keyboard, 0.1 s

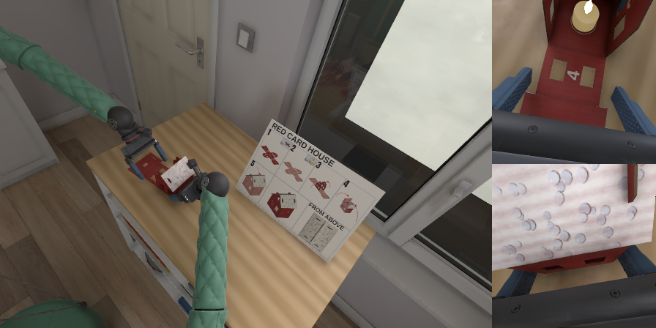R -129 845 582, -58 71 39, 56 0 83, 91. L -249 836 663, 51 78 -35, -56 0 -83, 105. Camera 864, 10 76 65, 99 -12 0

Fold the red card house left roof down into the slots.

R> x4 L> d1 f3 w1 i1
